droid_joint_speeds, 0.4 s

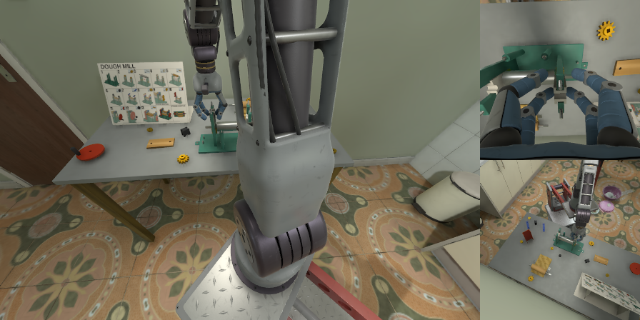R joints 30 12 113 1 55 -74, 712 -229 159, 1 1 -100, 73 68 1, 35, tips 18 -26 147, 18 26 146, -18 16 150, -18 -16 149. Torso joints 308. Base. Head -51 47. Camera 291 128 480, 43 -53 -73, -78 -62 0

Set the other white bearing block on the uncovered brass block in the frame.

[0.00, 0.08, 0.08, 0.00, -0.16, 0.00, 0.72, 0.000, 0.000, 0.000, 0.000, 0.000, 0.000, 0.000, 0.000, 0.000, 0.000, 0.000, 0.000, 0.000, 0.000, 0.000, 0.000, 0.00, 0.00]
